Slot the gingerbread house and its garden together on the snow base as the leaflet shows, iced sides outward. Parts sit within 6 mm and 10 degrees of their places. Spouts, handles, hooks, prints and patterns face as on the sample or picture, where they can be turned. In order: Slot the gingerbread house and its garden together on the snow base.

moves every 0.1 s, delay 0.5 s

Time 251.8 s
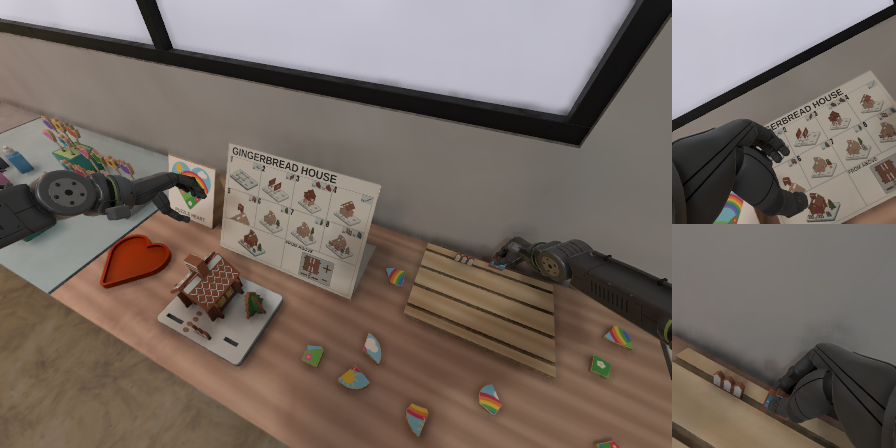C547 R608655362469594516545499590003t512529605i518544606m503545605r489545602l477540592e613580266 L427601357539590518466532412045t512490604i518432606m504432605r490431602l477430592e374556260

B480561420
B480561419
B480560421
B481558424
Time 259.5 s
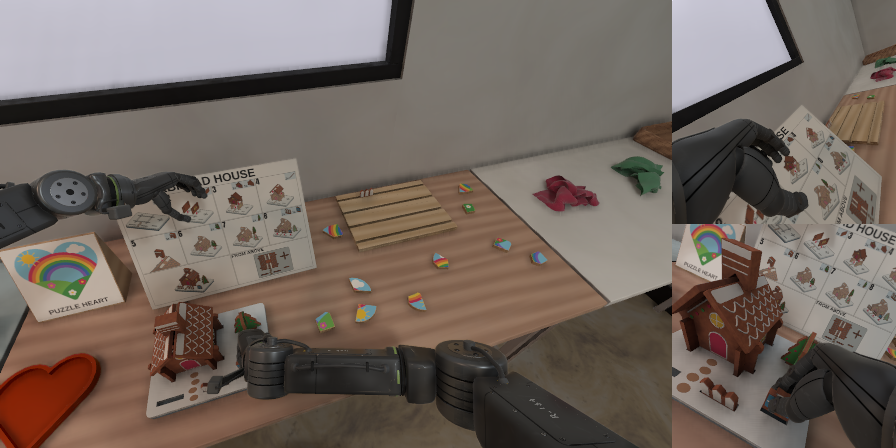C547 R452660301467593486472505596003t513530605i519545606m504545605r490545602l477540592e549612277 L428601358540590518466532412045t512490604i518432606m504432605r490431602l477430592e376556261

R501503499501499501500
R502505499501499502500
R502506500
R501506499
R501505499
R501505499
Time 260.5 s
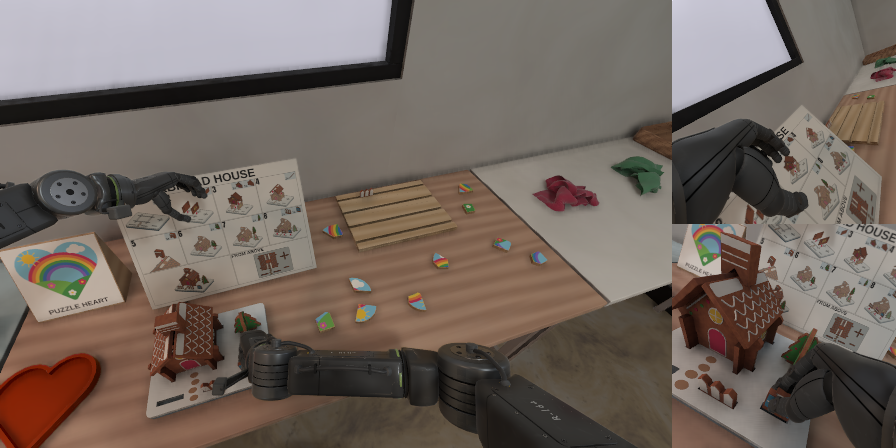C547 R452663301466593486471503596003t513530605i519545606m504545605r490545602l477540592e550613277 L428601358539590518466532412045t512490604i518432606m504432605r490431602l477430592e376556261

hold
R501499499
hold
hold
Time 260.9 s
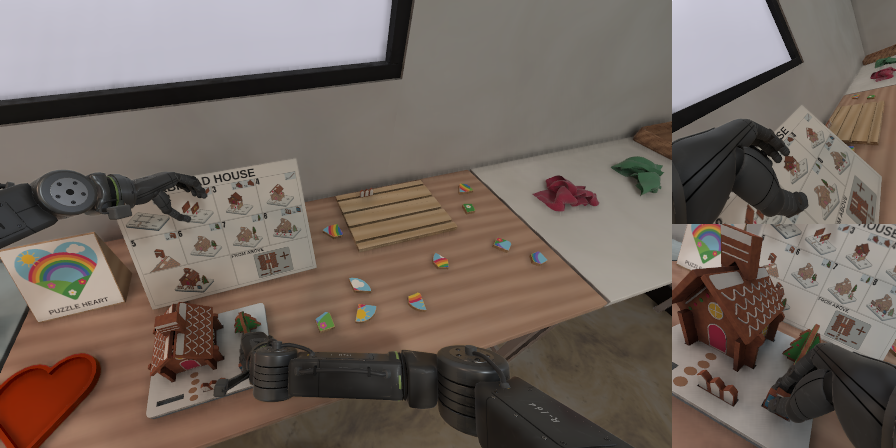C547 R452664301466593486471503596003t513530605i519545606m504545605r490545602l477540592e550614276 L428601358540590518466532412045t512490604i518432606m504432605r490431602l477430592e376556261

Rr500499500
hold
hold
Rt501512496i499495498m500498499
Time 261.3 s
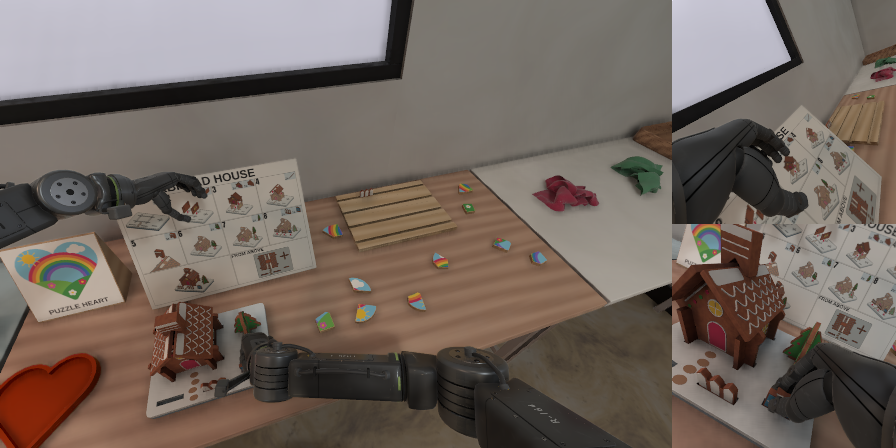C547 R452665301466593486471503596003t513530605i519545606m504545605r490545602l477540592e549614276 L427601358539590518466532412045t512490604i518432606m504432605r490431602l477430592e376556261

R501499499t500503499i500499500m500499500r500499500
Rt500499500i500501500m500501500r500501500l500501500
R501498499t500499500i500502501m500502500r500502500l500502500
Rt500499500i500503501m500503500r500503500l500503500
Rt500498500m500503500r500503500l500503500
Rt500495499i500510500m500507500r500506500l500508500
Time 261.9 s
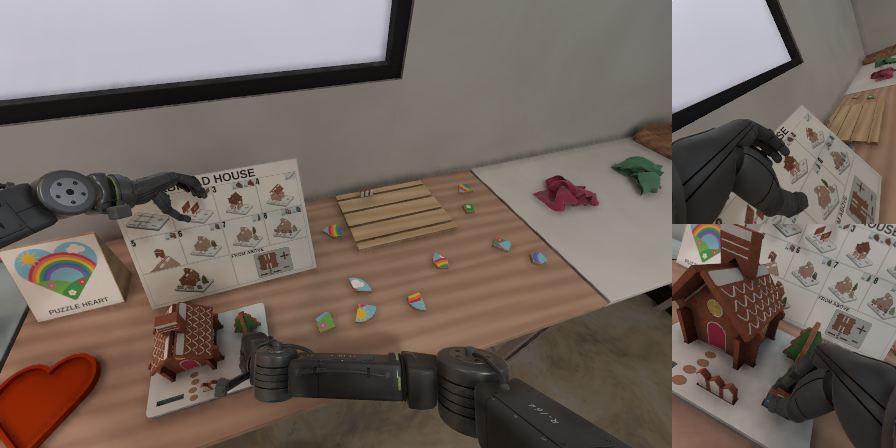C547 R452665301466593486471503596003t513530605i518545606m504546605r490546602l477540592e550614276 L428601358540590518466532412045t512490604i518432606m504432605r490431602l477430592e376556261

Rt500491499i499509498m500511500r500511500l500516500
Ri499513499m500511500r500508500
Ri500508499m500506500r500507500l500508500
R501497499t500499500i500504500l500506500
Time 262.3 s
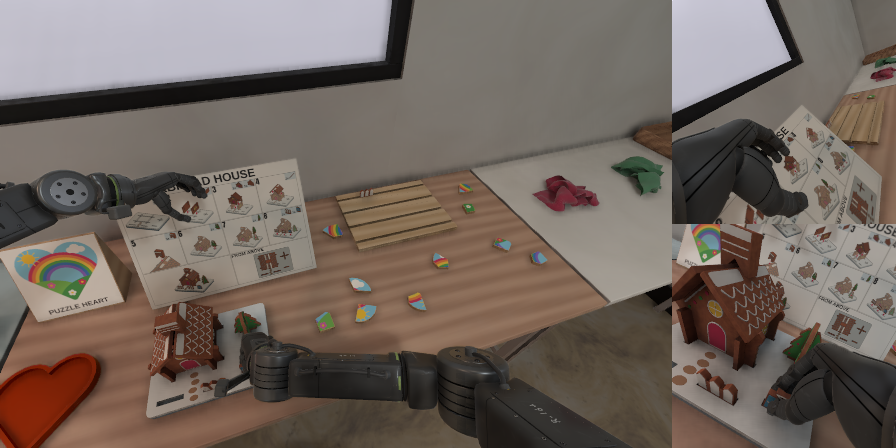C547 R452665301466593486471503596008t513527605i518547607m503548605r490548602l477542592e550614276 L428601358540590518466532412045t512490604i518432606m504432605r490431602l477430592e376556261

R501493499
R501486499
R502478499
R507471501501500500500
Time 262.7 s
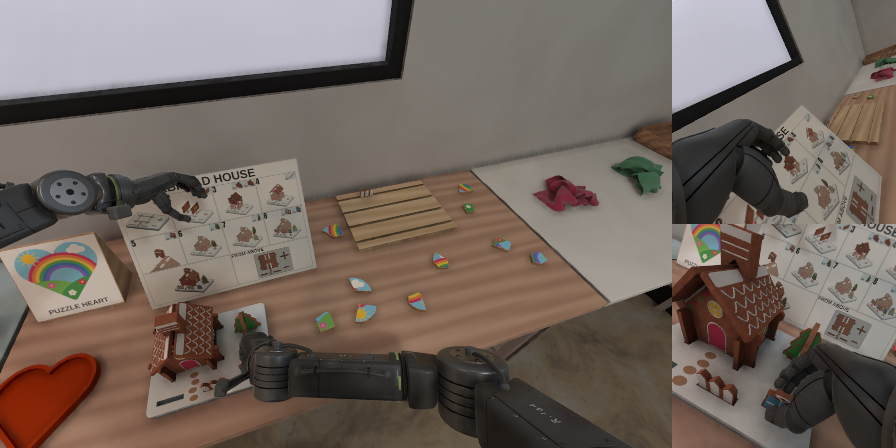C547 R452665301466593486471503596025t512520605i518557606m503558605r490557602l477556592e550614276 L428601358540590518466532412045t512490604i518432606m504432605r490431602l477430592e376556261

R514467503
R524467505502501500500e522490512
R533468508503502500500e530489511
R541472510503502500500e536488509
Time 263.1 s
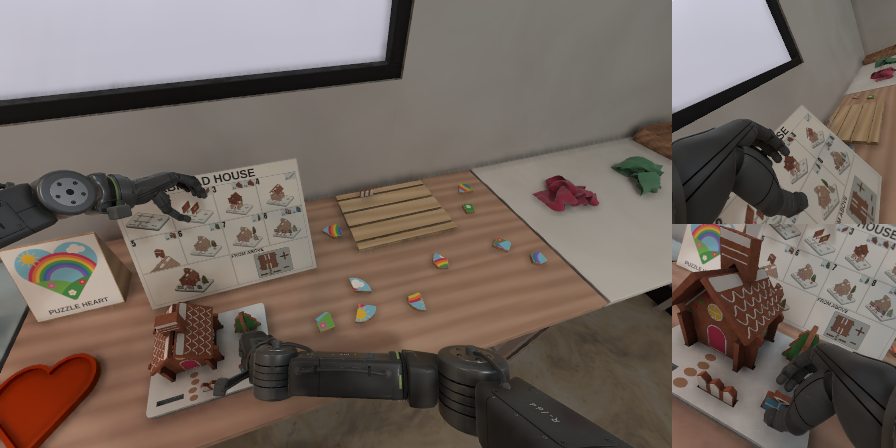C547 R453663301466593486471504596030t512518605i518561606m503560605r490561602l477562592e550613276 L428601358540590518466532412045t512490604i518432606m504432605r490431602l477430592e376556261

R545475511503503500500e540488506
R547478512503503499500
R548478513503503499500
R549479514503502499500
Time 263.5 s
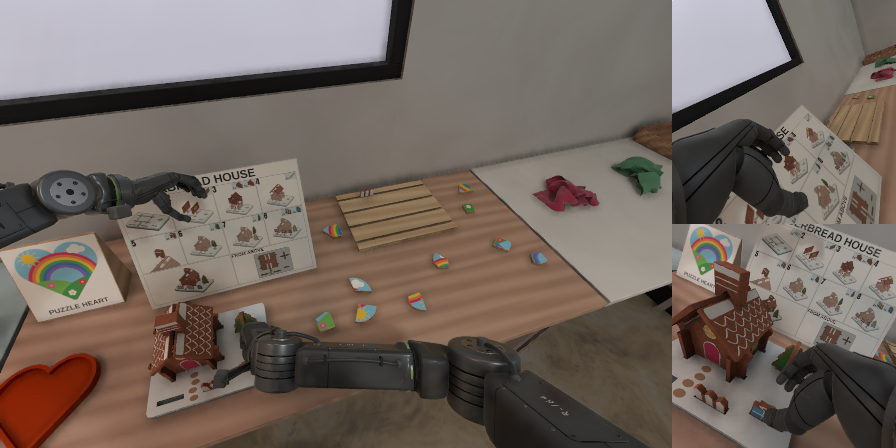C547 R456653302466593488471502596030t512518605i518561606m503560605r490561602l477562592e555611279 L428601358540590518466532412045t512490604i518432606m504432605r490431602l477430592e377556261

R551479515504503500500
R551478517504503500500e545480496
R551478518504503500500e544477495
R549479521503503499500e541475495
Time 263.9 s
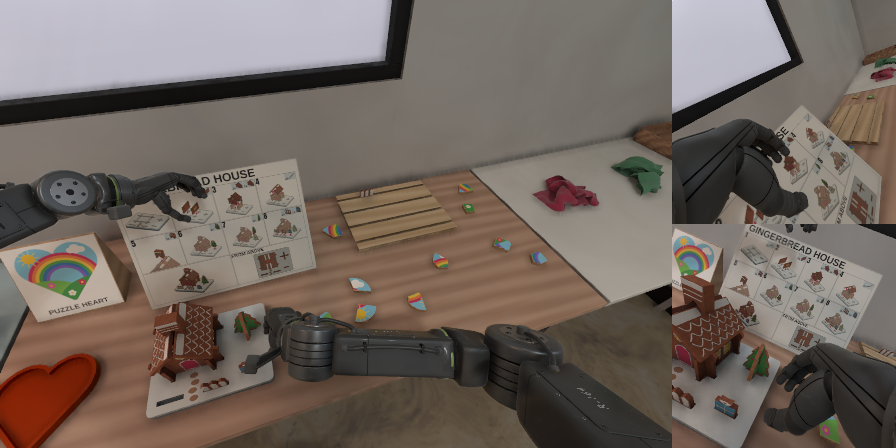C547 R470644306466594492474499597030t512518605i518561606m503560605r490561602l477562592e568607281 L427601357540590518466532412045t512490604i518432606m504432605r490431602l477430592e376556261

R549480523503503499500e539475492
R548480525503503499500e537475490
R548480525504503499500e536475488
R549480524504503499500e534474486
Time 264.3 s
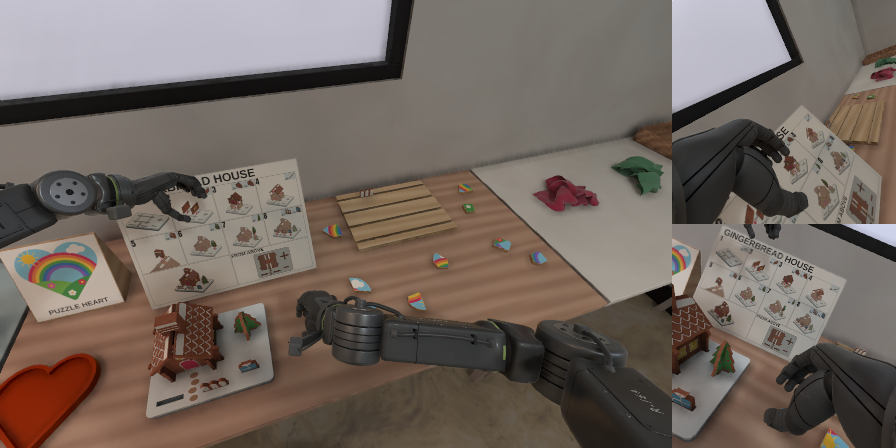C547 R487636312466594497478495597030t512518605i518561606m503560605r490561602l477562592e583602280 L427601357540590518466532412045t512490604i518432606m504432605r490431602l477430592e376556261

R550481523504503500500e533475483
R552481520503503500500e533474480
R553482518503503500500e531474478
R553482514503503499500
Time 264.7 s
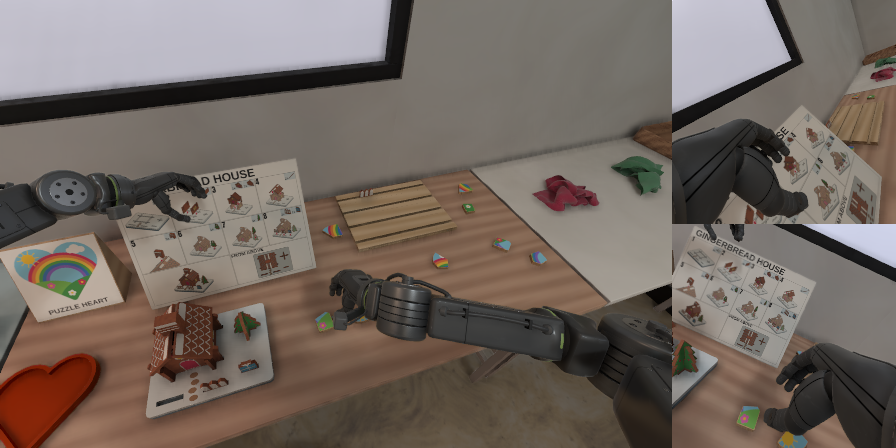C547 R504629320467594502481491598030t512518605i518561606m503560605r490561602l477562592e597594277 L427601357540590518466532412045t512490604i518432606m504432605r490431602l477430592e376556261

R553482511504503499500
R553482508504503499500
R554481505504503499500
R555481503503503499500
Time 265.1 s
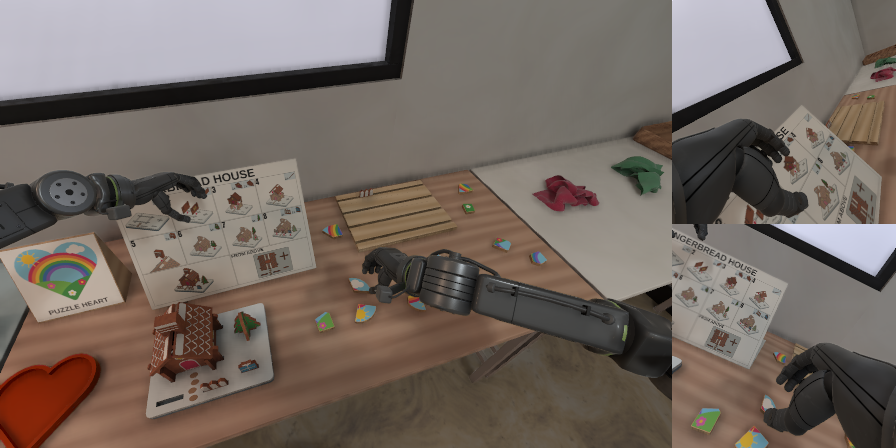C547 R521623328467594507484487598030t512518605i518561606m503560605r490561602l477562592e609585272 L427601357540590518466532412045t512490604i518432606m504432605r490431602l477430592e376556261

R555480501503503499500
R555481501504503500500
R554481501504503500500
R553482504504503499500
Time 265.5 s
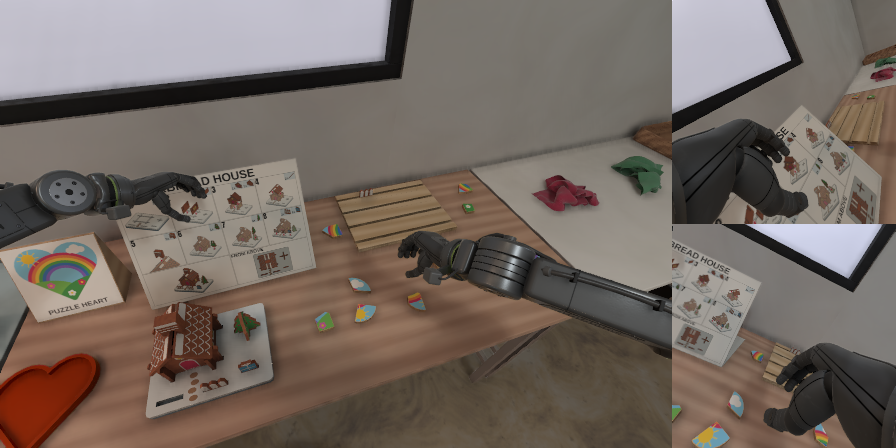C547 R539617333469594512487483598030t512518605i518561606m503560605r490561602l477562592e619576262 L427601357540590518466532412045t512490604i518432606m504432605r490431602l477430592e376556261

R551482506504503499500
R551483509504503499500
R550484510503503499500
R549486511503503499500
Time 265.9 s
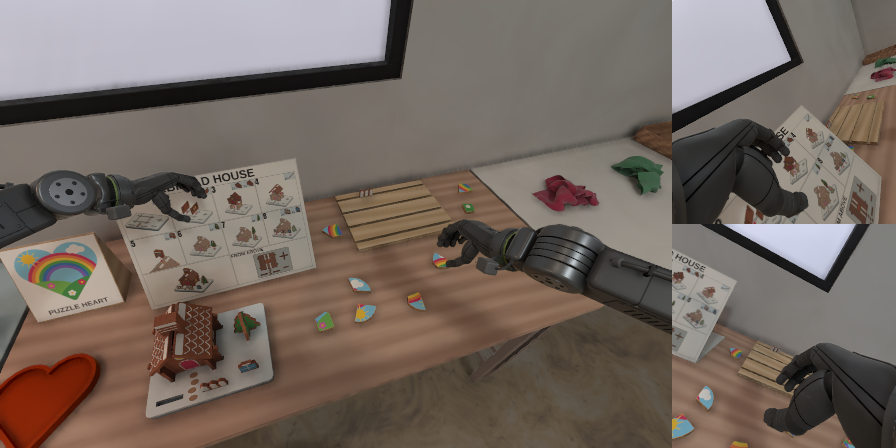C547 R557610334470594517490479597030t512518605i518561606m503560605r490561602l477562592e626568250 L427601357540590518466532412045t512490604i518432606m504432605r490431602l477430592e376556261

R546488511503503499500
R539493509503502499500
R530497507503502499500
R519500504
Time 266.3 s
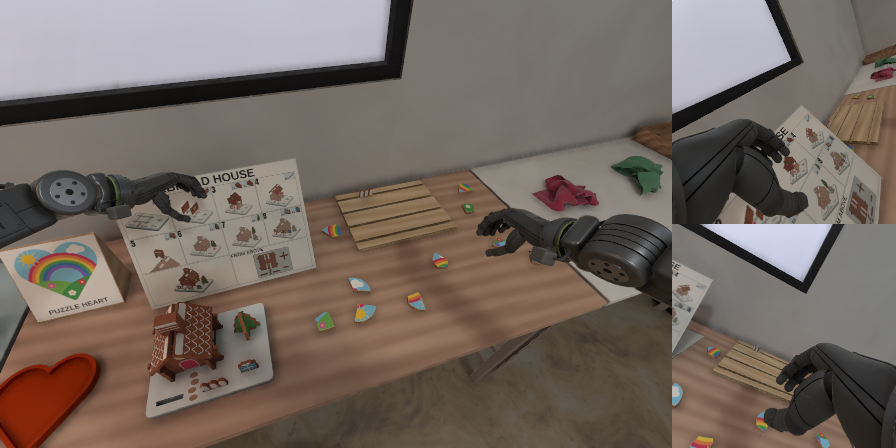C547 R575604337471593522493475597030t512518605i518561606m503560605r490561602l477562592e629562241 L427601358539590518466532412045t512490604i518432606m504432605r490431602l477430592e376556261

R511502502
hold
hold
hold
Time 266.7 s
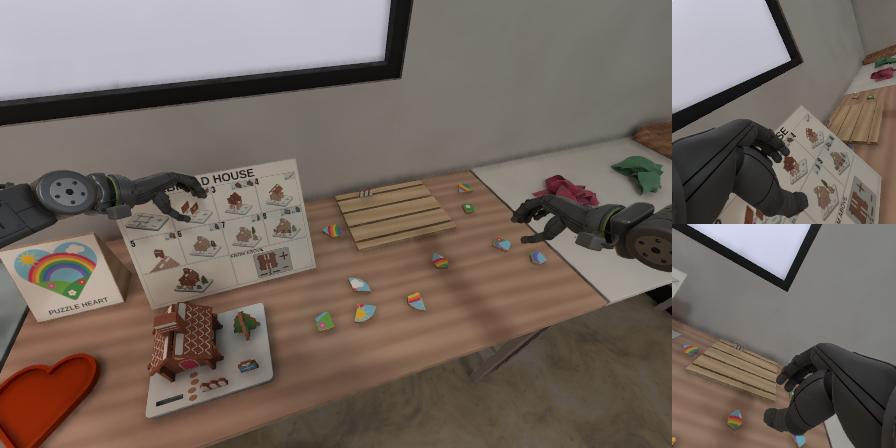C547 R591600341473593526496472596030t512518605i518561606m503560605r490561602l477562592e630559237 L427601358539590518466532412045t512490604i518432606m504432605r490431602l477430592e376556261

hold
hold
hold
R499500499
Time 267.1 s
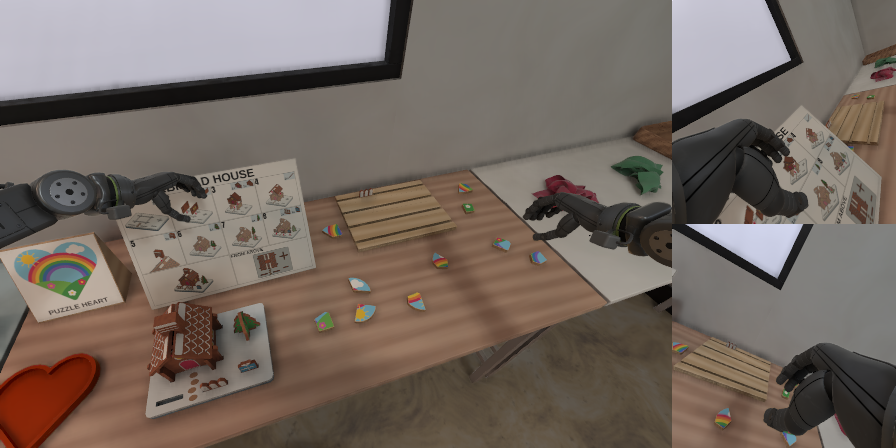C547 R596601342473592528497470595030t512518605i518561606m503560605r490561602l477562592e630559236 L427601358539590518466532412045t512490604i518432606m504432605r490431602l477430592e376556261

hold
hold
R499499499
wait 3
B504497498
B510492493
B517486488
B524480484
B531474480
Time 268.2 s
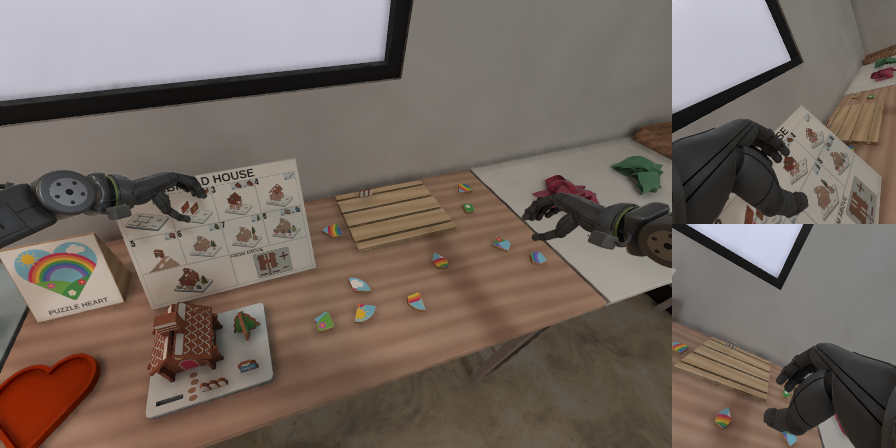C547 R596601342474592528497470595030t512518605i518561606m503560605r490561602l477562592e630559237 L427601358539590518466532412045t512490604i518432606m504432605r490431602l477430592e376556261

B537469475
B542465471
B547461469
B550458467
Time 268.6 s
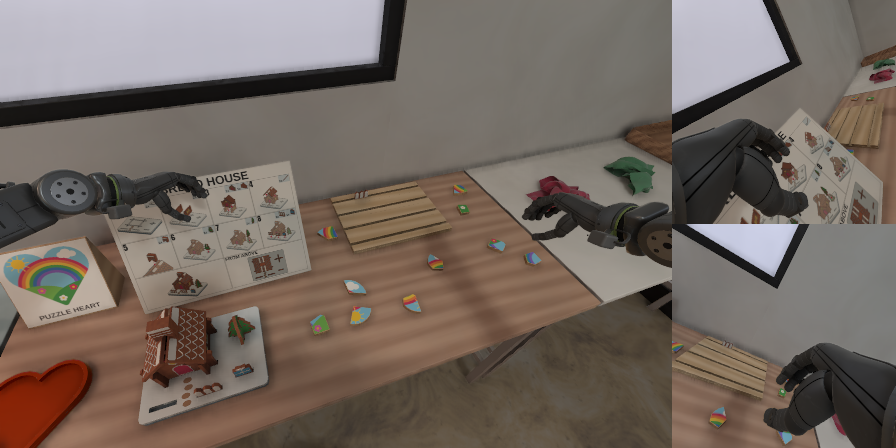C547 R597600343474592528497470595030t512518605i518561606m503560605r490561602l477562592e631559238 L428601358540590518466533412045t512490604i518432606m504432605r490431602l477430592e377557263

B552455465
R502500498 B554454463
B555453463
B554453463
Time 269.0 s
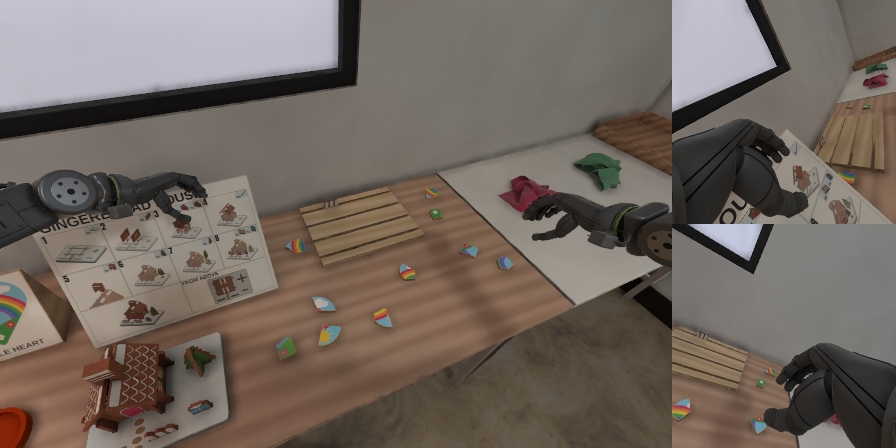C547 R596601343474592528497470595030t512518605i518561606m503560605r490561602l477562592e630559237 L427601358540590518466532412045t512490604i518432606m504432605r490431602l477430592e376556262

B553454464
B551457465
B548460467
B544463470
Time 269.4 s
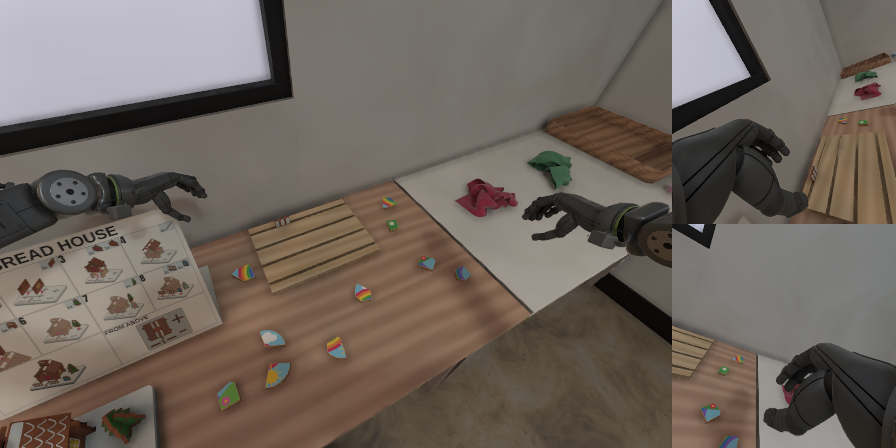C547 R596601342474592528497470595030t512518605i518561606m503560605r490561602l477562592e630559236 L427602358540590518466532412045t512490604i518432606m504432605r490431602l477430592e376556261

B539467474
B533472478
B527477481
B521482486
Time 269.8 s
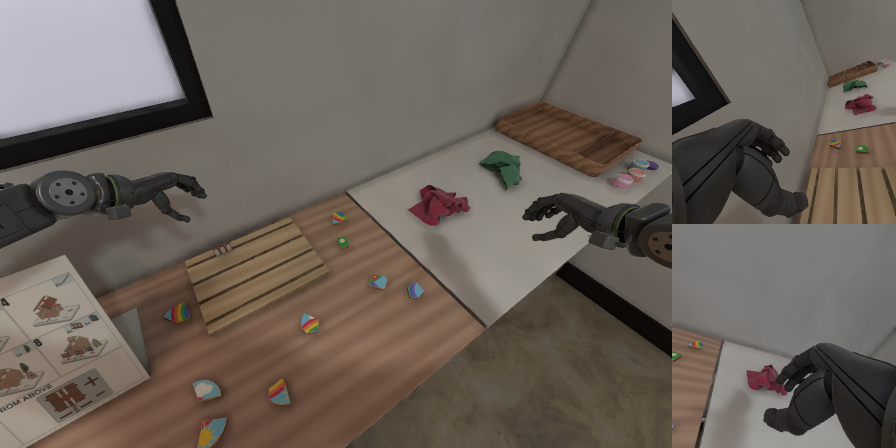C547 R596601342473592528497470595030t512518605i518561606m503560605r490561602l477562592e630559236 L427601357539590518466532412045t512490604i518432606m504432605r490431602l477430592e375556260

B514489491
B507495496
hold
hold
